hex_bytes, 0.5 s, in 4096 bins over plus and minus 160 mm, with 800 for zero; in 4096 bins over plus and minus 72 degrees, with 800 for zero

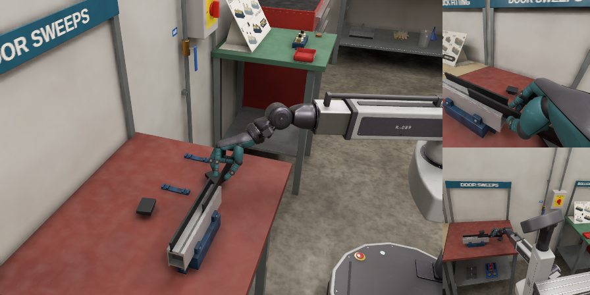R 0 708 906, -26 83 -49, -96 -16 23, 16, tips 15 32 122, 24 63 123, 7 63 123, -8 30 76, -18 30 68. Base. Camera 834, 0 56 83, 100 0 0

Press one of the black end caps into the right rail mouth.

411788571800800800D4F80080080080080080080080080080080780D7FE80A81C800800800
